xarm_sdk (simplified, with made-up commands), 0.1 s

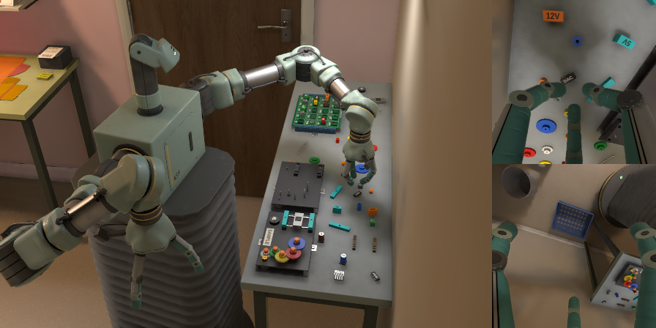R 285 -444 321, 0 0 -100, 0 100 0, 142, tips 0 -82 147, 71 41 147, -71 41 147. L 523 304 72, 0 0 -100, -49 -87 0, 25, tips 0 21 147, 18 -10 147, -18 -10 147. Base. Camera 788 -1107 1164, -33 74 -59, 92 38 -4
right.set_servo_cartesian([285.4, -443.7, 320.7, 180.0, -0.1, 180.0])
right.set_gripper_position(850)
right.move_thumb(0.0, -81.9, 146.7)
right.move_index(70.7, 40.8, 146.7)
right.move_middle(-70.7, 40.8, 146.7)
left.set_servo_cartesian([523.5, 304.2, 72.3, 180.0, 0.2, -29.0])
left.set_gripper_position(150)
left.move_thumb(0.0, 20.6, 146.8)
left.move_index(17.7, -10.0, 146.8)
left.move_middle(-18.1, -10.1, 146.7)
base.move(0.0, 0.0, 0.0)

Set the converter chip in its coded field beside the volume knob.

right.set_servo_cartesian([285.4, -443.8, 320.6, 179.9, -0.1, 180.0])
right.move_thumb(0.0, -81.8, 146.7)
left.set_servo_cartesian([529.2, 305.9, 57.1, 180.2, 0.0, -26.6])
left.set_gripper_position(151)
left.move_thumb(0.0, 20.6, 146.9)
left.move_index(17.9, -10.2, 146.9)
left.move_middle(-18.3, -9.9, 147.0)
